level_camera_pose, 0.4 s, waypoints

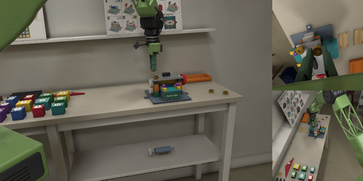R 74 247 1047, 0 100 0, -16 0 99, 23. Base. Camera 382, -2 32 95, 100 5 0
R519562512500600500484500599023 B500500500

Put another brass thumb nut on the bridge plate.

R518564512500600500482500598000
